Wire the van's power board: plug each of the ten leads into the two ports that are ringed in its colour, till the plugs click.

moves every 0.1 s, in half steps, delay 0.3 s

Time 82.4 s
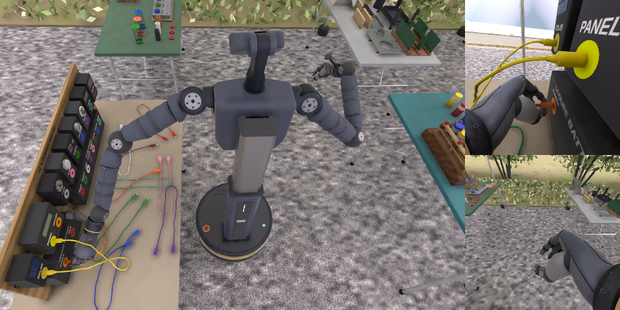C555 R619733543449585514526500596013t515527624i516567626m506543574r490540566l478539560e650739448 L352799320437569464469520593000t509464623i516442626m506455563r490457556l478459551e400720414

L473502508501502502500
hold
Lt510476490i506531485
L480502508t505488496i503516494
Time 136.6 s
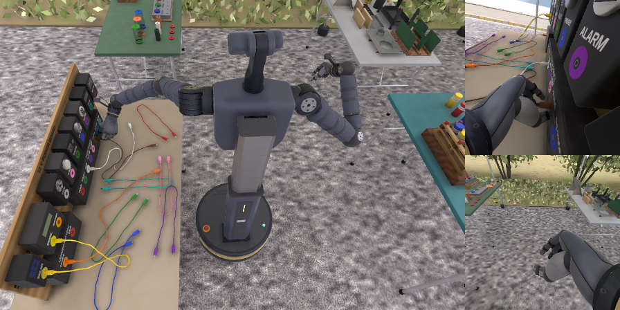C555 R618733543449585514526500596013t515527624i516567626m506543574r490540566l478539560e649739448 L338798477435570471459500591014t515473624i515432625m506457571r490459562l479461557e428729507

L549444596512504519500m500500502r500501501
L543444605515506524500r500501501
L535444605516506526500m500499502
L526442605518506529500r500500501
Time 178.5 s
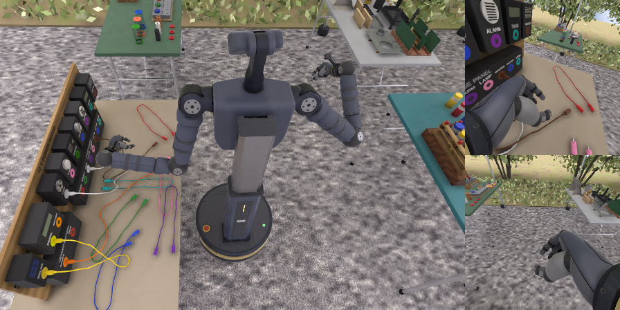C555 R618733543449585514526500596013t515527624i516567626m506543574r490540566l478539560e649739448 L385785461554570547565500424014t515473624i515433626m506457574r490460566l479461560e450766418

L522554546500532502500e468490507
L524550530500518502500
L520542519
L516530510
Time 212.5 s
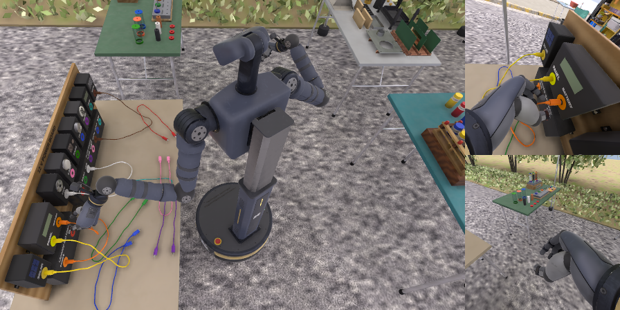C555 R546733575449585485471500596013t515527624i516567626m506543574r490540566l478539560e623739511 L357766349423563506491480598011t514472624i515434626m506458573r490460565l478460559e462769387

L495502497i500502501
Lt500497500i500504500
Lt500499500
L498498501t501492498i502510497m500500499r500500499l501500499
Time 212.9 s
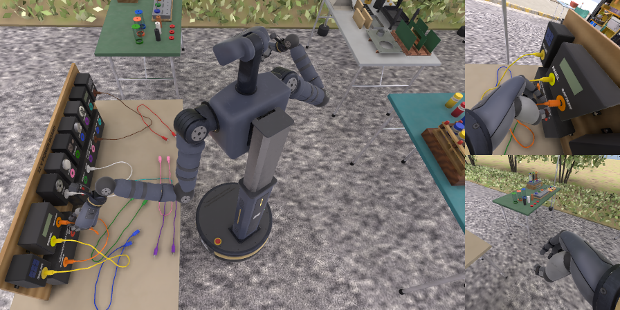C555 R546733575449585485471500596013t515527624i516567626m506543574r490540566l478539560e623739511 L356767349423563506491480598005t515468624i516439626m506457574r490460566l478460559e461769387

L495498503t502484495i503517494m500500497r500500497l501500497
L491498504t502484495i503516494
L488498505t501487496i502513495m500500497r500500497
L484498506t503478491i504523489m500500497r500500497l500500498
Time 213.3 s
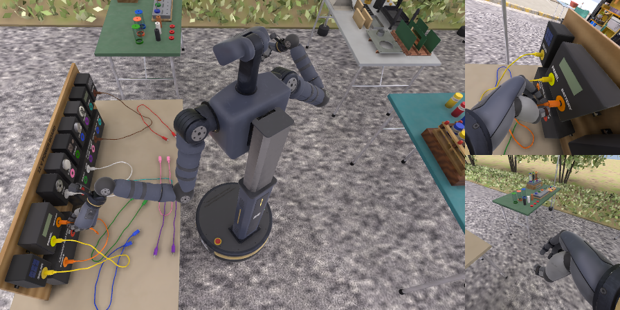C555 R546733575449585485471500596013t515527624i516567626m506543574r490540566l478539560e623739511 L355767349423563506491480598000t515464624i516444625m506457574r490460566l479460559e461769387

L480498506t504473487i505528485m500500497l500500498e487494493
L476498505t505472487m500500497r500500497l500499498
L470498505i506529485m500500497r500499497l501499498
L465500508m500500497l500499498
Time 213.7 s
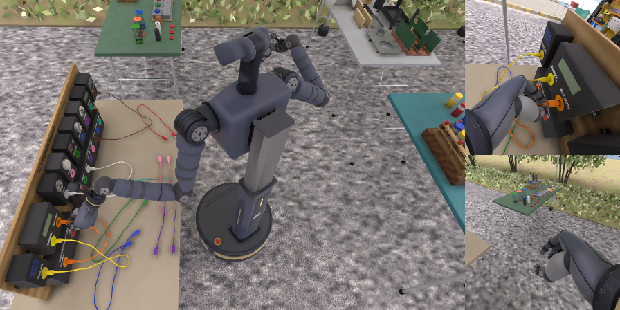C555 R547733575449585485471500596013t515527624i516567626m506543574r490540566l478539560e623739511 L355767349423564505490480598000t514462624i516445625m506457570r490460562l479460556e459769387

L463500510m500500497r500499497l500499498
R491500502 L462500512
L462502514i506530484m500499498r500499498l500499498
hold
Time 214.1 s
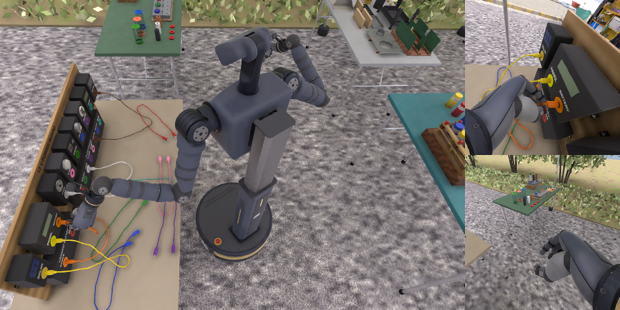C555 R547733574449585485471500596013t515527624i516567626m506543574r490540566l478539560e623739511 L354766348423564504489481597000t512460623i516445625m506456567r490459559l479459553e458768386

hold
L461504517t507474488m500499499r499499499
L462504522
hold
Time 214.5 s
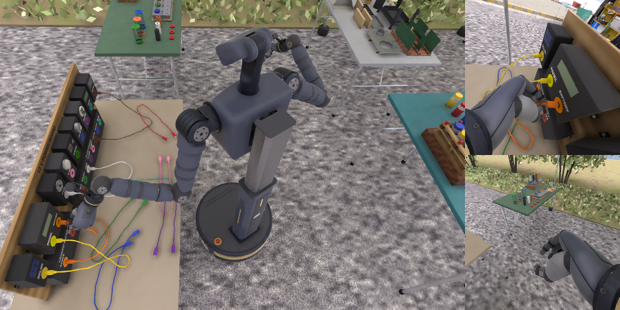C555 R548733574449585485471499596013t515527624i516567626m506543574r490540566l478539560e623739511 L354766348424564504488481597000t511459623i516444625m506455564r490458556l478458551e457768386

R485500503 L461504515
hold
L467500511
hold
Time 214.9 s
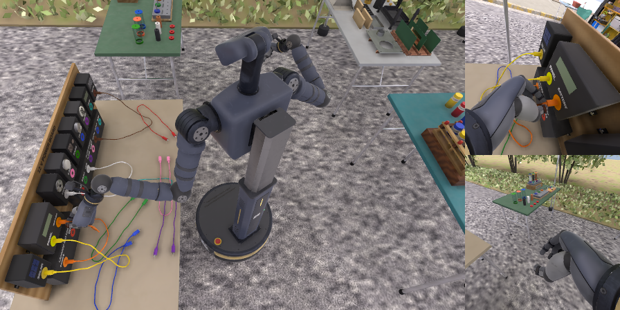C555 R548733574449585485471500596013t515527624i516567626m506543574r490540566l478539560e623739510 L353767350424565504488481597000t512459623i516444626m506454563r490458556l478458551e457768387

hold
L480500508
L491500502t506475488i506531484
L498500500t504484493i504522490m500501501r500501502l500501501
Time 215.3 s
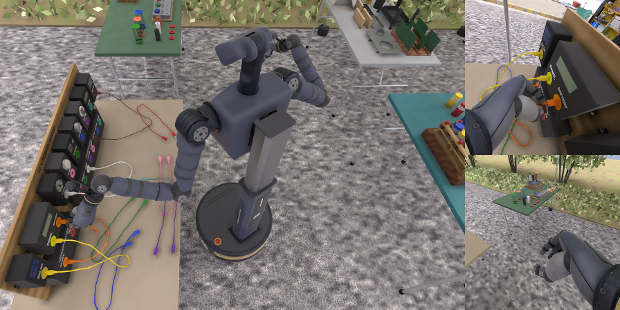C555 R548733574449585485471500596013t515527624i516567626m506543574r490540566l478539560e623739511 L353767350424564504488481597000t512459623i516444626m506454563r490458556l478458551e457768387

L504498499t502500499i501504497m500503505r500501504l501502505
L504498499t501512501i499491500m500502509r500502508l501501506
R500500500 L504498499t500513501i498488500m500501505r500501505l501502507
Lt500513501i498488501m500500503
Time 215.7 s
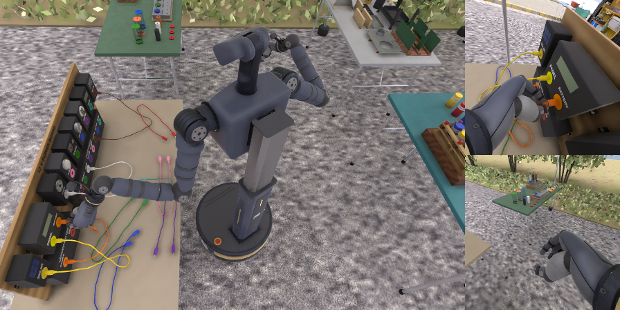C555 R547733575449585485471500596013t515527624i516567626m506543574r490540566l478539560e623739511 L354767350423564505490480598000t514460623i517444625m506455564r490458557l478459551e459768387

L502498499t500506500i499494500m500500502r500500502
R498498500 L500500498t500501500i500499500
L500500498i500501500m500500502r500500502l500500501
R500500500 L506494499m500500502r500500502
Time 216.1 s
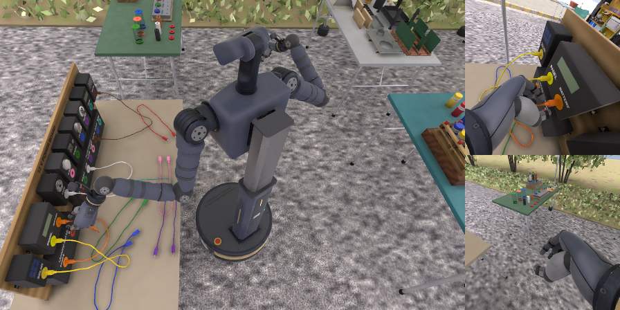C555 R547733575449585485472500596013t515527624i516567626m506543574r490540566l478539560e623739511 L354767350423563506491480598012t515472624i515434625m506457571r490460563l479461558e460768387

L518486502i500501500
L539474509500504500500m500499501e529500490
R502500500 L559466518500510500500e548500487
L569470529498520500500e567500487
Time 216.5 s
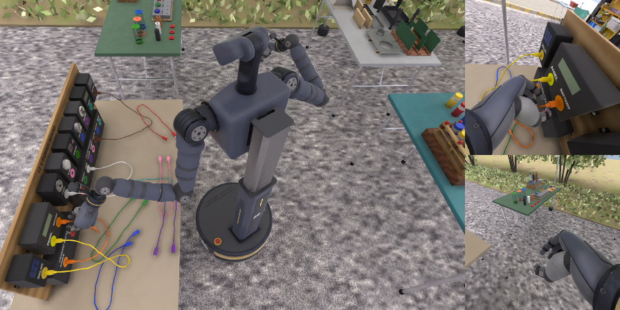C555 R546733575449585485471500596013t515527624i516567626m506543574r490540566l478539560e623739511 L355766349423563506491480598014t515474624i515432625m507457573r490460565l478461560e460769387

R502500499 L569480539497528497500e579498488
L561494545497534497500e585492489
L552508547496534499500e584488493
L540522547496534499500
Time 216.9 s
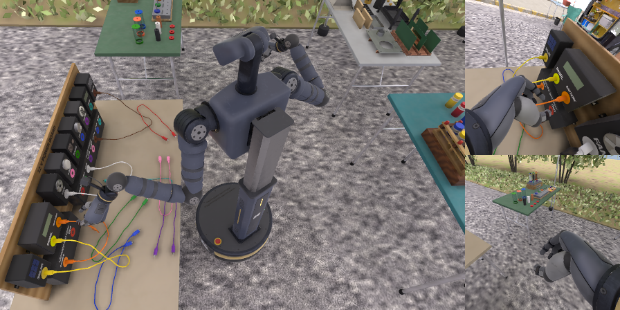C555 R546733575449585485471500596013t515527624i516567626m506543574r490540566l478539560e623739511 L368760354424564513501482598014t515473624i515433625m507456574r490460566l478461560e470769385

L532534547494536499500e583474481
L530542548494536501500e586456459
L532546549496534501500e583444446
L535548553498534500500e574434439
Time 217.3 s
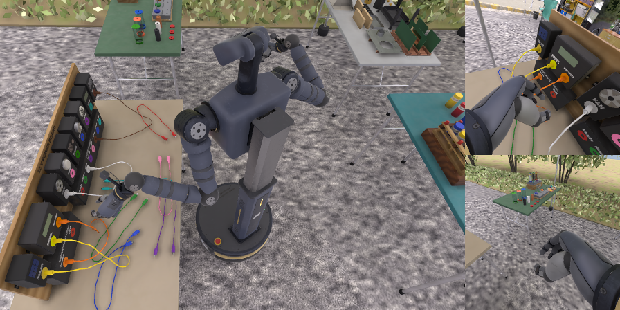C555 R547733575449585485471500596013t515527624i516567626m506543574r490540566l478539560e623739511 L377761364429565527522484596014t515473624i515433625m507456574r490460566l478461560e487767383

L536548558496532499500e558428436
L539548561496532501500e547426439
L540546565498532501500e532430444
L542544567498530501500e518438449
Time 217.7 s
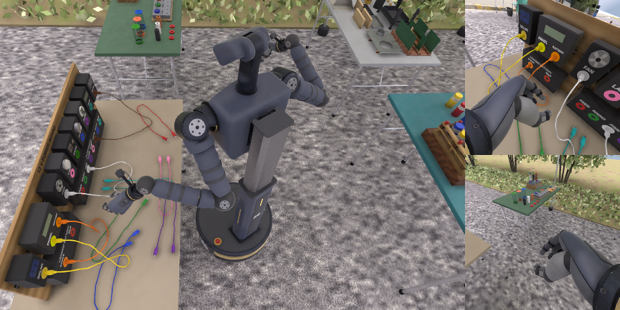C555 R547733575449585485471500596013t515527624i516567626m506543574r490540566l478539560e623739511 L385772377439567543548488587014t515473624i515433625m507456574r490460566l478461560e504756373

L543542570496530501500e507448454
L544538574496530501500e502462467
L544534576496530501500e502478484
L543532578498528501500e504494499
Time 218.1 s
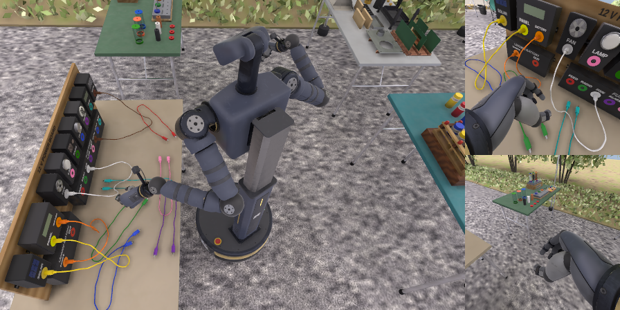C555 R547733575449585485471500596013t515527624i516567626m506543574r490540566l478539560e623739511 L394782391449568553566492574014t515473624i515433625m507456574r490460566l478461560e512742362

L543530578498528501500e500498498
L543524580498530501500e493498494
L541520580498530501500e491502496
L540518582497530503500e490508500
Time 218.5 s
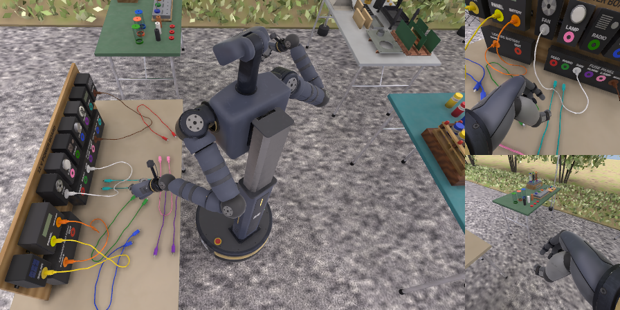C555 R546733575449585485471500596013t515527624i516567626m506543574r490540566l478539560e623739511 L404789408460569561580494559014t515473624i515433625m507456574r490460566l478461560e513737359

L540516582497530503500
L538516581497530503500
L533520578497528503500
L523530569498522501500
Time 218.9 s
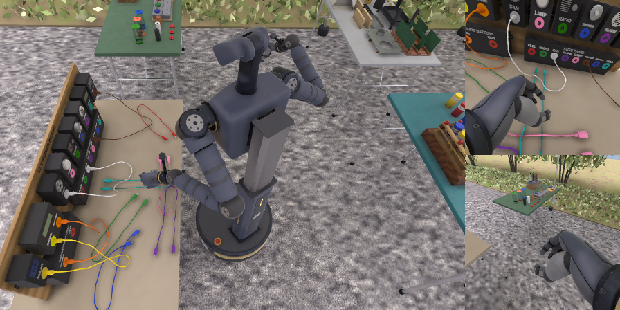C555 R546733575449585485471500596013t515527624i516567626m506543574r490540566l478539560e623739511 L413794426473570566591497540014t515473624i515433625m507456574r490460566l478461560e512738359

L515540557498514500500
L507540541
L502532525500502500500
L501520513
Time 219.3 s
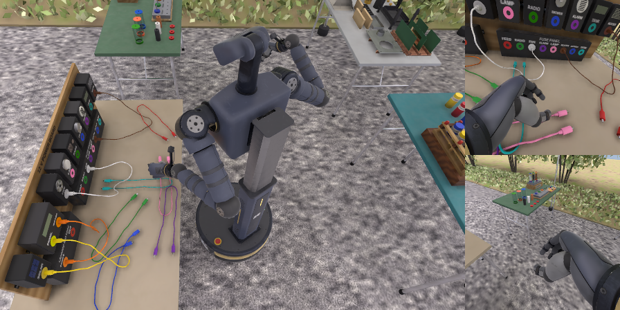C555 R547733575449585485471500596013t515527624i516567626m506543574r490540566l478539560e623739511 L420799442484571569597500523014t515473624i515433625m507456574r490460566l478461560e509743361

L499510504
hold
hold
L500500500
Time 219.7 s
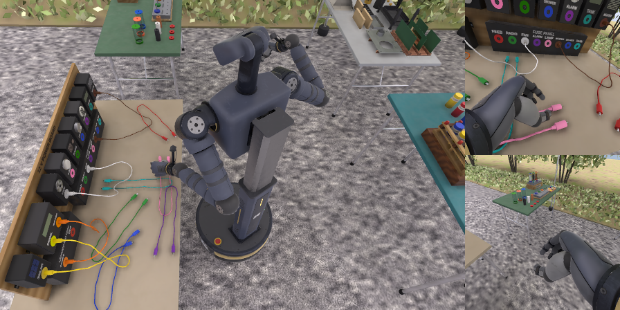C555 R547733575449585485471500596013t515527624i516567626m506543574r490540566l478539560e623739511 L420805447485571569598500522014t515473624i515433625m507456574r490460566l478461560e508748366

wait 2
L497504512
L494510525e491520519
L492520535500498500500e484528523
L491528537e482528524
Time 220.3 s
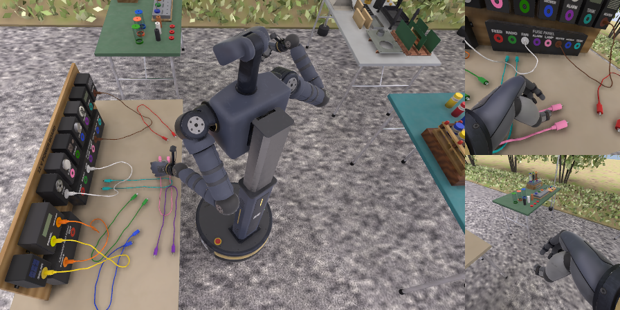C555 R547733575449585485471500596013t515527624i516567626m506543574r490540566l478539560e623739511 L420805447485571569598500522014t515473624i515433625m507456574r490460566l478461560e508749366

L494530527e486524523
L496530516e490516516
L499524506e490508506
L500514502e492502500
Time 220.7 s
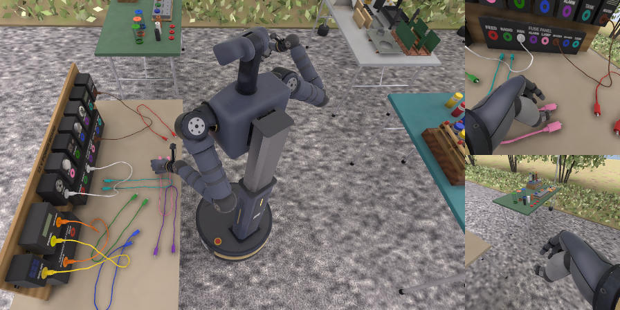C555 R546733575449585485471500596013t515527624i516567626m506543574r490540566l478539560e623739511 L419809453484571569597500523014t515473624i515433625m507456574r490460566l478461560e505754371

R500500500 L500506500e496500499
Le498502500
hold
Lt499497500i500504500
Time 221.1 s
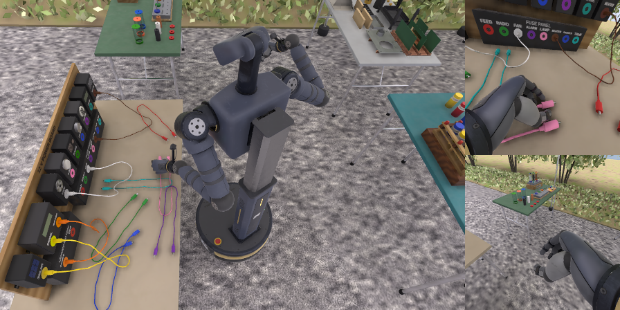C555 R547733575449585485471500596013t515527624i516567626m506543574r490540566l478539560e623739511 L418814455484571569597500523014t516473624i515433625m507456574r490460566l478461560e503756373

Lt499496500
Li500505500
Lt499496500i500505500
Lt499496500i500506500
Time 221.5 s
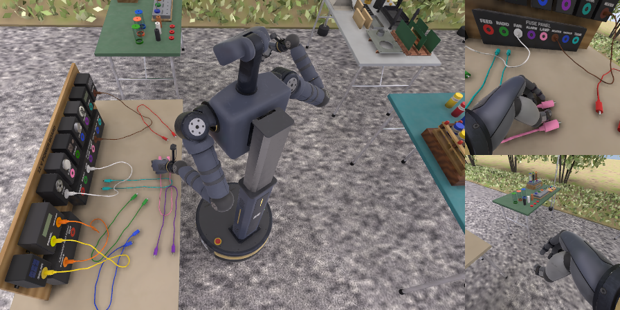C555 R547733575449585485471500596013t515527624i516567626m506543574r490540566l478539560e623739511 L418814455484571569597500523014t516473624i515433625m507456574r490460566l478461560e503756373

Lt499496500i500506500
Lt499496500i500507500
Lt499500500i500504500
Lt500493498i501509497m500500499r500500499l501500499
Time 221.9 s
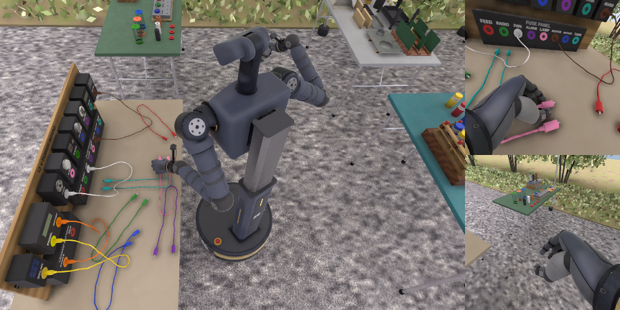C555 R547733575449585485471500596013t515527624i516567626m506543574r490540566l478539560e623739511 L418814455484571569597500523008t516469624i516437626m507456574r490460566l478461560e503756373

Lt500486495i502515494m500500497r500500497l501500497
Lt501480493i503519492
Lt501481493m500500497r500500497
Lt501481493i504519492m500500497r500500497l501500497
